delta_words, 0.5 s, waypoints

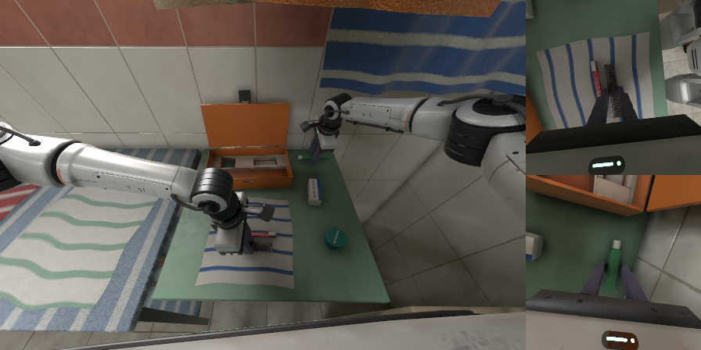R 209 497 545, -2 96 27, -7 -27 96, 40. L -40 498 177, 17 99 -1, -4 0 -100, 23. Base. Head -4 49. Camera 517, 0 75 66, 100 0 0

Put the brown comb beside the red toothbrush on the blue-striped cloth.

R down 4 tipaway 0 close 18 L left 1 down 2 tipaway 0 open 10 B500500500
